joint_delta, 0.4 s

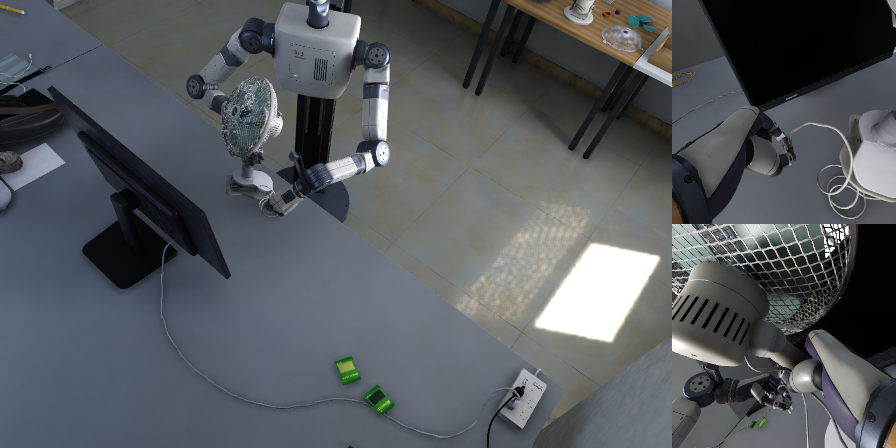R joints 2 41 -48 128 100 50 -9, 471 -103 280, 72 69 7, 62 -68 40, 0, tips 15 51 120, 22 53 125, 5 37 119, -11 43 119, -28 60 109. L joints 48 11 -36 78 60 -74 7, 606 -30 191, -28 -36 -89, -79 62 -1, 5, tips 16 -33 124, 16 -60 125, 7 -45 63, -10 -43 56, -22 -42 51. Torso joints 715. Base. Camera 1747 242 1688, -60 -2 -80, -17 98 10

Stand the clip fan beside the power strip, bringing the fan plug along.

R498505502509514499486500t510543463i496469481m501494496r501497499l501499500 L500500499503498499503495t505467485i506532484m500500501r500501500l500500500 B541569509
